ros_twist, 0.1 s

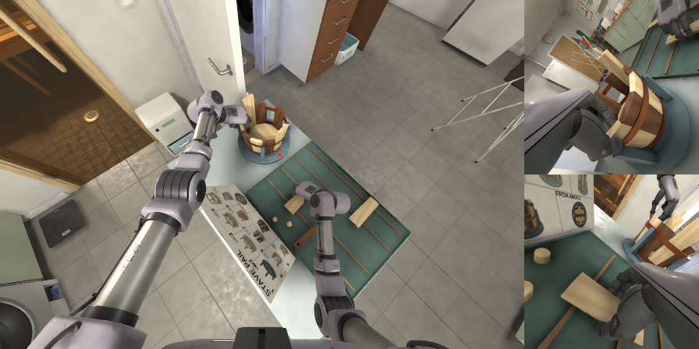R 424 -170 25, 0 0 -100, 72 69 0, 46, tips 15 16 125, 23 77 125, 5 76 125, -11 40 66, -27 38 60. L 714 91 163, 31 -7 -95, -17 98 -13, 15, tips 15 -31 124, 22 -61 126, 5 -61 125, -12 -43 56, -28 -40 51. Base. Head 0 69. Camera 216 0 856, 36 0 -93, 0 -100 0

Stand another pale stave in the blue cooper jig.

right_twist: {linear: {x: -0.001, y: 0.000, z: 0.050}, angular: {x: 0.00, y: 0.00, z: 0.00}}
right_gripper: {position: 0.027}
right_thumb: {thumb_x: 0.010, thumb_y: 0.087, thumb_z: -0.032}
right_index: {index_x: 0.000, index_y: -0.045, index_z: -0.011}
right_middle: {middle_x: 0.000, middle_y: -0.045, middle_z: -0.014}
right_ring: {ring_x: 0.000, ring_y: 0.000, ring_z: 0.000}
right_little: {little_x: 0.000, little_y: 0.000, little_z: -0.014}
left_twist: {linear: {x: -0.001, y: 0.009, z: 0.079}, angular: {x: 0.00, y: 0.00, z: 0.00}}
left_gripper: {position: 0.032}
left_thumb: {thumb_x: 0.000, thumb_y: 0.025, thumb_z: 0.000}
left_index: {index_x: 0.001, index_y: -0.027, index_z: 0.000}
left_middle: {middle_x: 0.000, middle_y: -0.047, middle_z: 0.000}
left_ring: {ring_x: 0.000, ring_y: 0.000, ring_z: 0.020}
left_little: {little_x: 0.000, little_y: 0.000, little_z: 0.020}
cmd_vel: {linear: {x: 0.000, y: 0.000}, angular: {z: 0.00}}
head: {pan: 0.00, tilt: 0.00}
